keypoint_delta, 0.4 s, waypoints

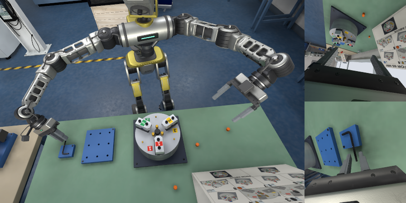R -497 723 306, 50 83 -26, -86 50 -6, 23. L 243 490 316, -68 66 -31, 41 0 -91, 100. Base. Camera 757, -5 81 58, 100 6 0

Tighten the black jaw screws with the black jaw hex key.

R506510496 L500500500
